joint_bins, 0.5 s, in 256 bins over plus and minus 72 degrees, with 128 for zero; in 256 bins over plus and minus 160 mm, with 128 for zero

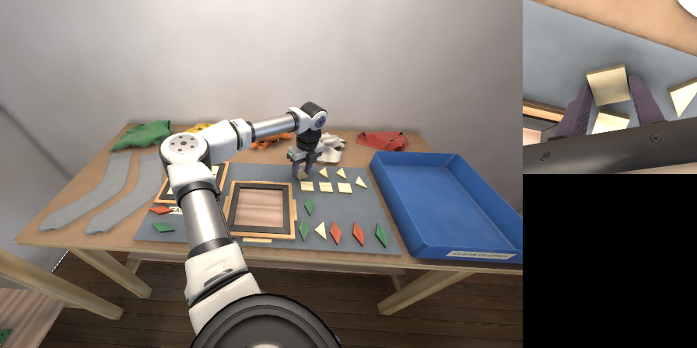R joints -34 97 94 91 83 86 93, 782 -113 32, 1 0 -100, 50 -87 0, 44. Torso joints 552. Base. Camera 251 4 546, 71 3 -71, 5 -100 0

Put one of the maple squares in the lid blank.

127 131 125 128 125 131 129 88 128 128 128 128
